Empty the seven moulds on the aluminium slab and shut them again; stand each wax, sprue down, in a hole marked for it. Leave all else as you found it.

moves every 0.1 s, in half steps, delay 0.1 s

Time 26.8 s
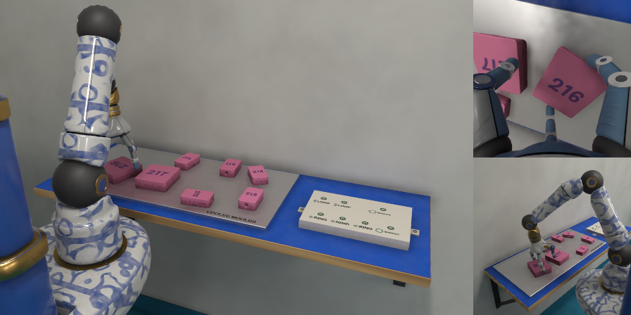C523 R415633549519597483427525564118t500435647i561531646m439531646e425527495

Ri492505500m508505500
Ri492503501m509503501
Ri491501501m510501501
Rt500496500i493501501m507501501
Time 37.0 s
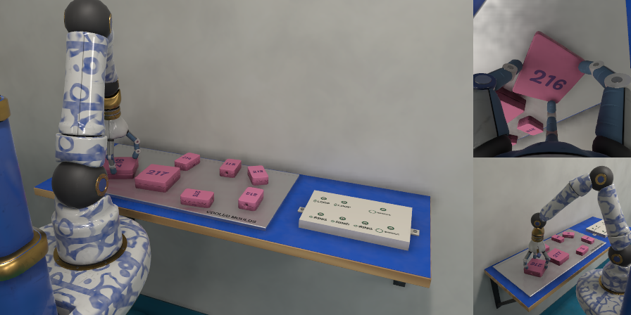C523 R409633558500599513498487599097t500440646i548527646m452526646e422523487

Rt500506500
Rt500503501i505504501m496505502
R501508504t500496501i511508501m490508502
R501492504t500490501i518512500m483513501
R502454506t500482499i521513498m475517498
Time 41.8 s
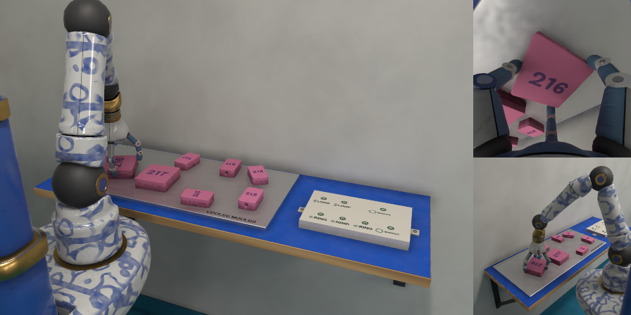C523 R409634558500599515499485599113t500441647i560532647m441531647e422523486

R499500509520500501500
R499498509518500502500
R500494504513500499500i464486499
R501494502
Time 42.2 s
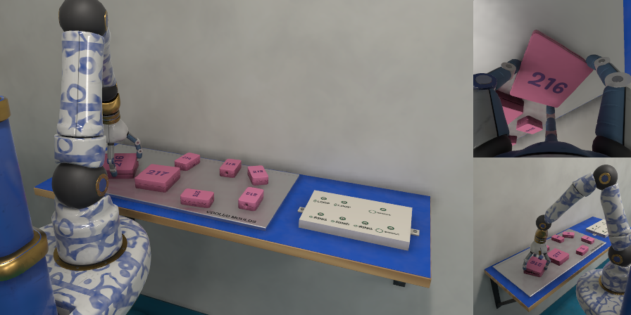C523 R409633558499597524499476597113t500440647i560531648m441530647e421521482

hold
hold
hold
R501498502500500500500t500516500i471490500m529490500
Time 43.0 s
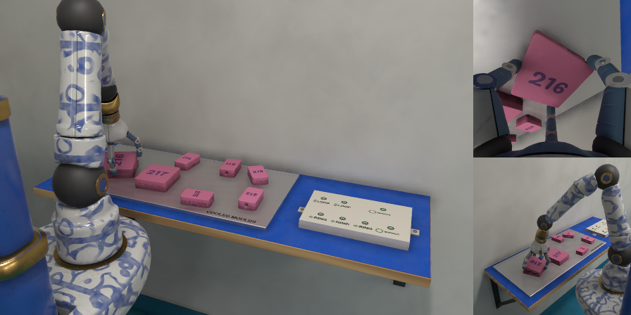C523 R409632559500596527499473596114t500440647i560532647m441531647e421521481

Rt500505500i485497501m515497501
Rt500504501m514497502
Rt500503501i486497502
Ri487498502m513497501
Rt500503500
Rm512498501
R500498500t500502500
R499488498496500500500
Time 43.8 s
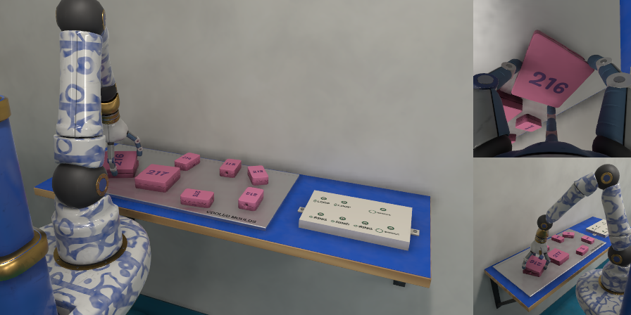C523 R409632559500596527498473596115t500440648i561533647m441532647e421521481

R500474494487500501500
R500456485478500500500
R501444474472500500500i489496502m511496501
R500444461470500499500t500501500
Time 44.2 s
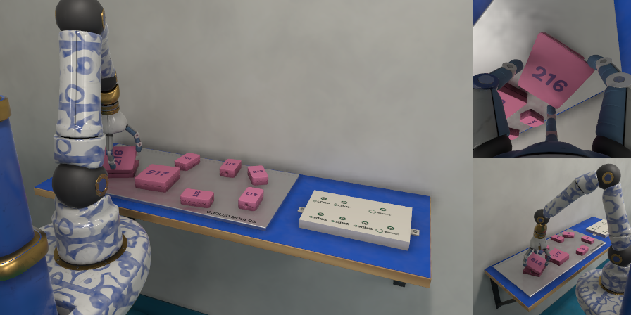C523 R409626556500599516498484599114t500441648i561533647m441532647e421520480

R500450455474500499500
R501470470485500500500m511497501
hold
hold
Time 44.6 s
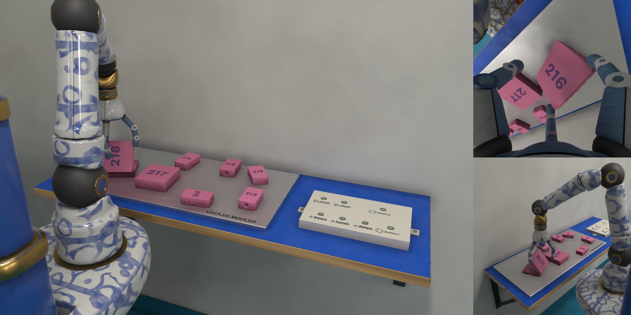C523 R409618548500600501498499600113t500442648i561531647m440530647e420519476

hold
hold
R501488476494500500500
R500480455487500501500
R499484464491500499500
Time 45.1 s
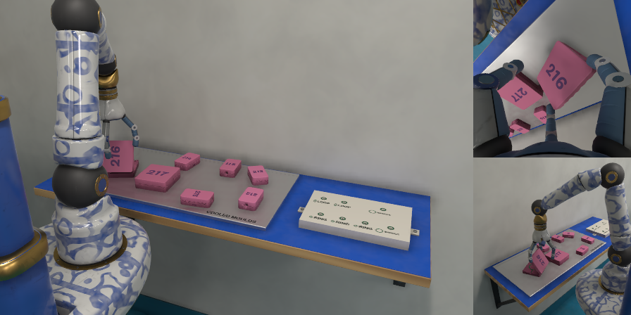C523 R409618548500600500498500600113t500442648i561531647m440530647e420519475

hold
hold
hold
hold
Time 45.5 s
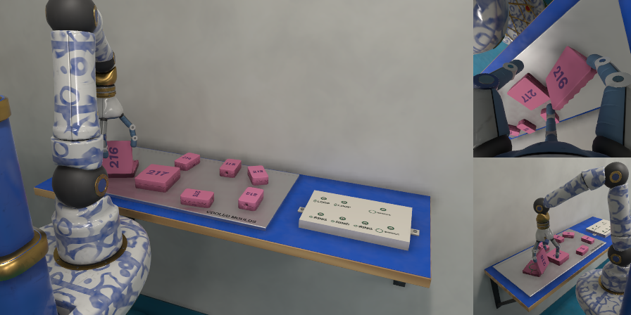C523 R409615542500600495498505600113t500442648i561531647m441530647e419519473

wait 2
R502498471
R501498444
R502504433497500499500
R502516439496500500500
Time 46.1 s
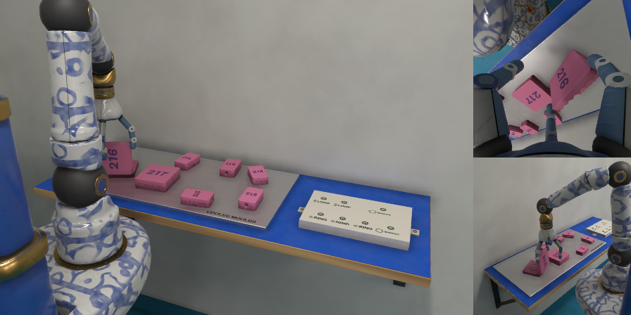C523 R409615538500600495498505600113t500442648i561532647m441530647e417517467

R501526444494500500500
R501534448491500499500
R500542457491500499500
R501546463489500500500
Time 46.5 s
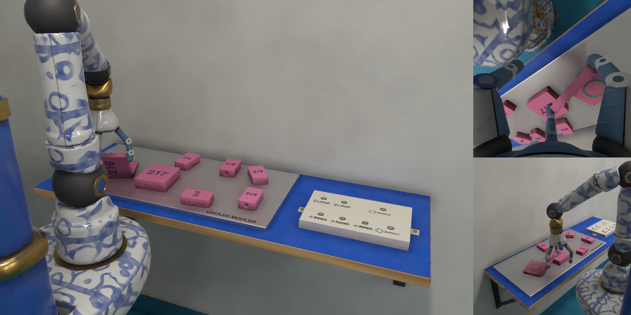C523 R409620524500600491498509600113t500442648i561531647m441530647e415517460

R501548474474500499500
R499548487461500500500
R500540496468500500500
R499530498482500498500
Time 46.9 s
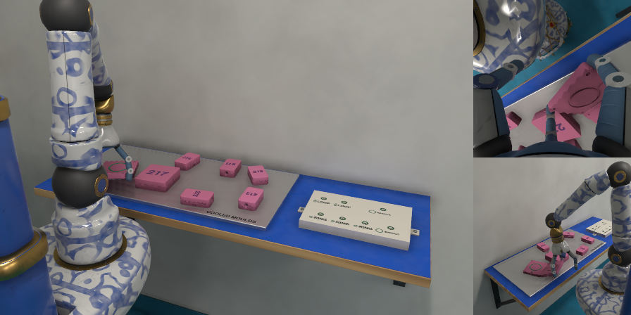C523 R410631517500597474498526597112t500442648i561531648m441530647e419518473

R499516498493500498500
hold
hold
hold
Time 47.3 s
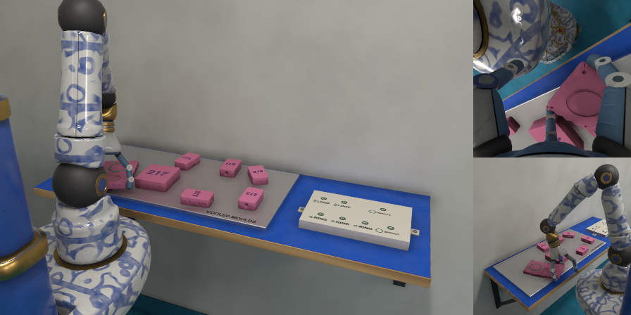C523 R409635517501594466499534594113t500442648i561531647m441530647e421521481

hold
R500496500t500498500i490498501m509499501
R500490500t500491500i497502501m502503501
R500470500t500484500i504506500m495507500
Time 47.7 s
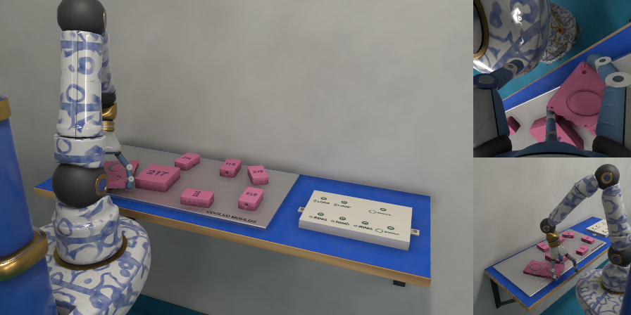C523 R409634517501594466499534594114t500441648i561531647m441530647e421521481

R501452502t500487499i506507499m493508499
R501464502t500489499i506506499m493507499
Rt500494499i503503499m496503499
R500498500
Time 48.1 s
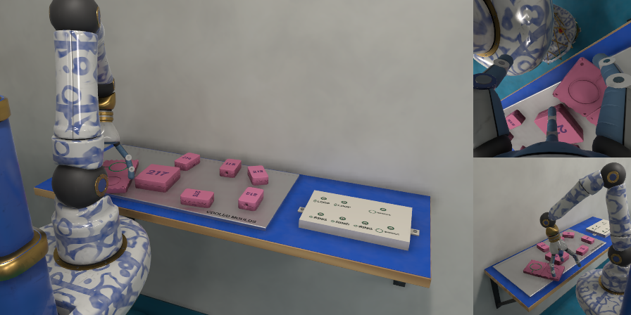C523 R410627517501594466499534594137t500424647i567539647m433539647e420519475

hold
hold
hold
hold
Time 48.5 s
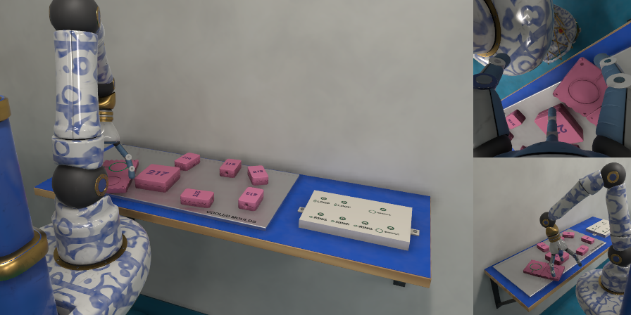C523 R410627517501594466499534594139t500422647i567539647m433539646e420519475

hold
hold
hold
R500472506501508497500t500502500i499499500m501499500
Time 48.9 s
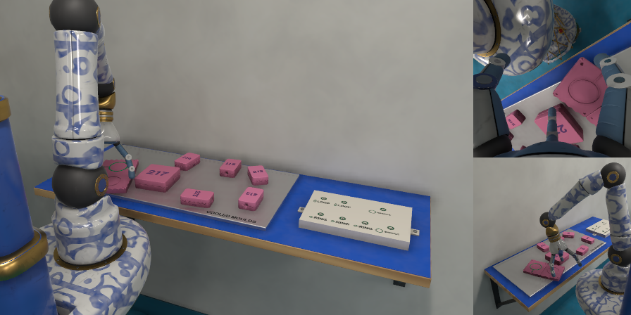C523 R410627517501594466499534594139t500422647i567539647m433539646e420519475

R500448515506522493500t500508500i494496500m506496500
R502452532511544485500t500513500i490494500m511493500
R506466549514566480500i490494500m511494500
R508482559515576479500t500507500i490494500m511494500
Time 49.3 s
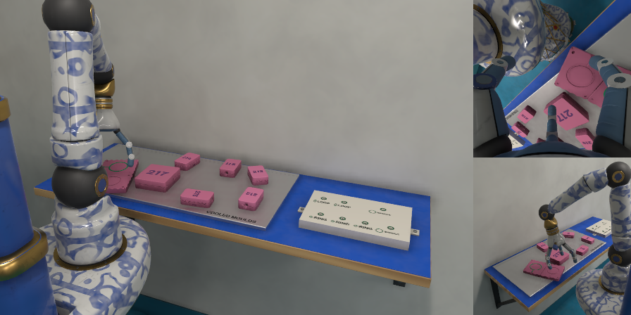C523 R410619522501596471524528593120t500432647i560534647m441534647e418518471

R510494558519576482500t500504500i490494500m511494500
R511502560519576484500t500504500i490494500m511494500
R511510560518578486500t500505500i490494500m511494500
R510518563517578489500t500508500i490494500m511494499
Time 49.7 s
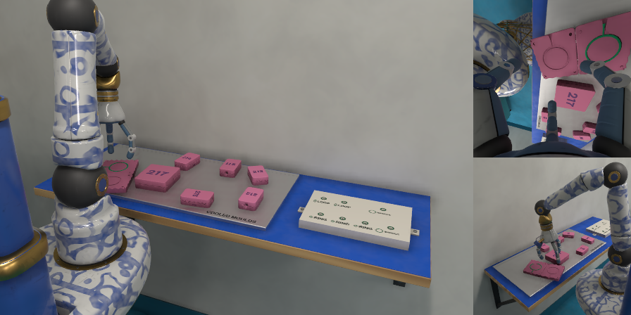C523 R412618536500599484574511566098t500439647i548528647m454527646e419519474

R511526567518578491500t500509500i490494498m510494496
R515542571519574493500t500509499i490494493m510494491
R514558570516566496500t500509500i490494490m511493488
R512566553510542498500t500509499i489494488m510494490
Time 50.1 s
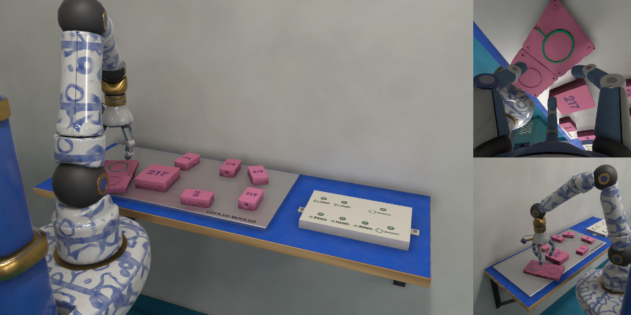C523 R415625551500600496599501516070t500449646i535520643m467519640e421521482

R508562536506518500500t500511494i490494492m510494494
R505538517504506500500t500512490i490495496m509495498
Rt500512488i491495499m510495500
Rt500511492i490494500m510494500
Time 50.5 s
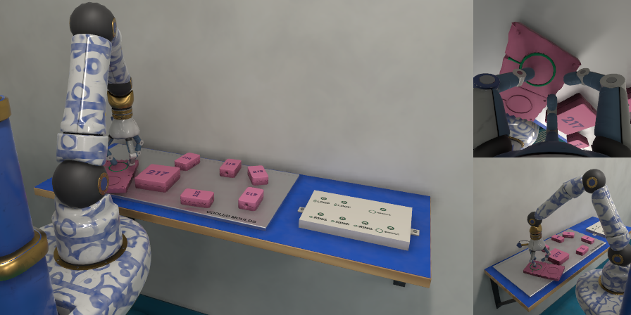C523 R416635558500600499600500501042t500463639i523513633m479512633e423526493

Rt500509496i495497500m505497500
Rt500507498i495497499m504497499
Rt500505499i496498499
R500502500t500504500
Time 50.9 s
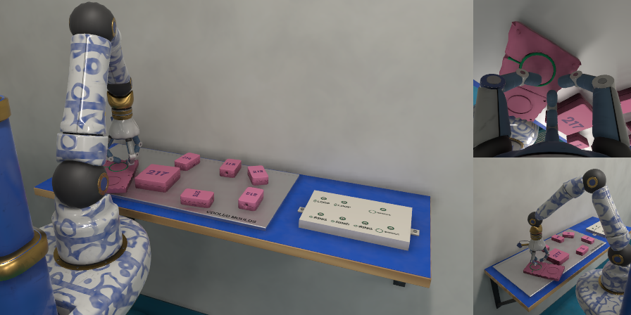C523 R416635558500600500600500501025t500474633i516509633m485508633e423526493

R500506500t500507500i498499500m501500500
R502508499
R502510499t500506500
R501510502t500501500i499499500m501499500
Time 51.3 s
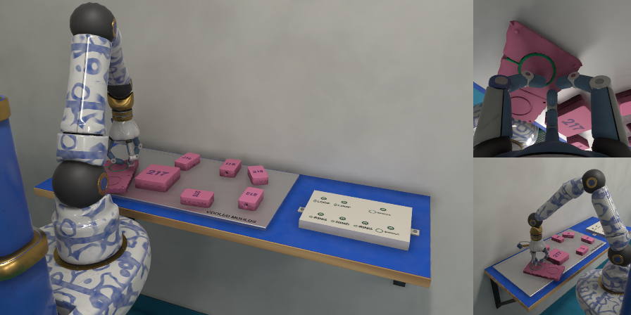C523 R416637558500600500600500502016t500481633i513508633m487508633e423526493

R500510500t500503498i495497497m505497497
R500510500t500501500i499499500m501499500
R500512500t500502500i501501500m499501500
R500512500t500501501
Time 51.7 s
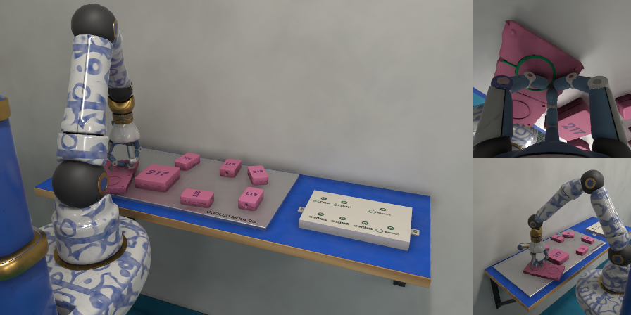C523 R416639558500600500600500502011t500484632i511506631m489506631e423527495

R500508500i502501501m498501501
R500498500
R502498499i503501502
Rt500500501
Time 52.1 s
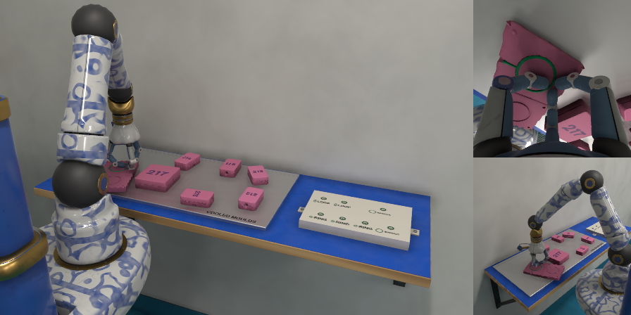C523 R416639558500600500600500502013t500485632i512507632m488507632e423527495

Ri501501501
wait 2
R500502500t500505500i496498500m504498500
hold
Rt500505500m504498500
Rt500505500i496498500m504497500
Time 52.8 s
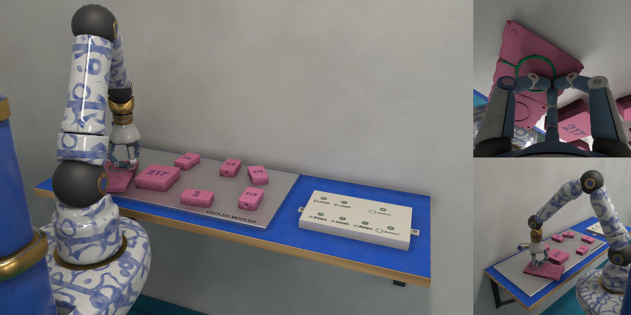C523 R416639558500600500600500502007t500489633i510506632m490506633e423527495

Rt500505500i496498500m504497500
Rt500500499i500499500m501500500
R500504500t500502498i497498497m503498497
Rt500503497i496497496m504497496
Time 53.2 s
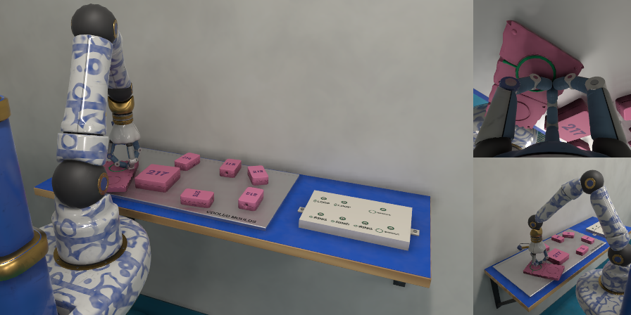C523 R416639558500600500600500501004t500491633i509505633m492505633e423527495

R500500500
R500492500i497497498
R500484500
R502476499
